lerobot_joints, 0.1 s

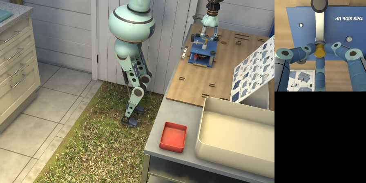R joints 31 34 89 3 53 -93, 465 -286 995, 0 0 -100, 51 86 0, 18, tips 0 -17 147, 14 8 147, -15 8 147. Torso joints 310. Base. Camera 460 -1946 1755, -18 79 -59, 96 27 8
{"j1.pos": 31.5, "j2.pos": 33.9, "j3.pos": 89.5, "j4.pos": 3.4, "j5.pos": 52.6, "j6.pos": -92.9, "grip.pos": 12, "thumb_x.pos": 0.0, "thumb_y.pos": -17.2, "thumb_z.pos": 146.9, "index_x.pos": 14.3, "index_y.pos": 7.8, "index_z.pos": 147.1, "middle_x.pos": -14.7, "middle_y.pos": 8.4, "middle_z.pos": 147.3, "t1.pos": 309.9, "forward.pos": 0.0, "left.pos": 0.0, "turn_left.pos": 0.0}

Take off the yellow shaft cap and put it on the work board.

{"j1.pos": 31.5, "j2.pos": 33.9, "j3.pos": 89.5, "j4.pos": 3.4, "j5.pos": 52.6, "j6.pos": -92.9, "grip.pos": 14, "thumb_x.pos": 0.0, "thumb_y.pos": 11.6, "thumb_z.pos": 129.4, "index_x.pos": -18.1, "index_y.pos": -10.3, "index_z.pos": 120.8, "middle_x.pos": 17.9, "middle_y.pos": -11.0, "middle_z.pos": 120.4, "t1.pos": 309.9, "forward.pos": -0.1, "left.pos": -0.2, "turn_left.pos": 0.0}
